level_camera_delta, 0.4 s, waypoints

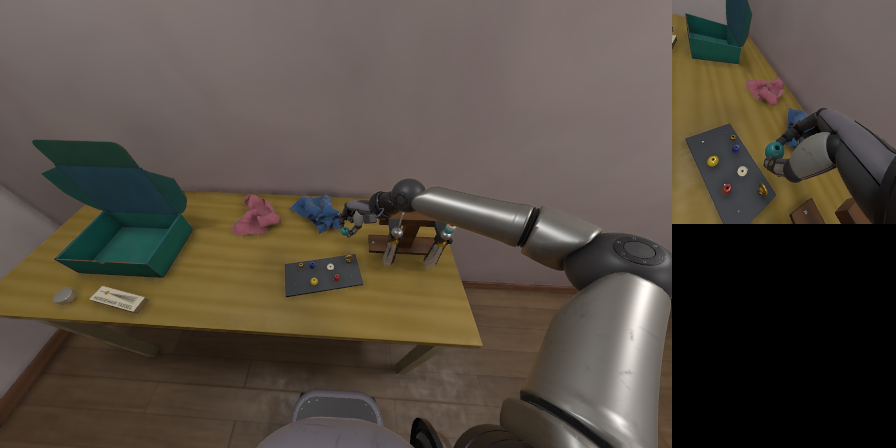R 26 467 382, -34 91 -22, -55 -1 84, 10, tips 13 24 104, 13 54 105, 6 37 52, -9 36 47. Base. Camera 695, 0 76 65, 100 0 0

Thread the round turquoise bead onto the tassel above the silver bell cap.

R592436514500525499490t501512497i502489497m500500500r500500500 B500500500
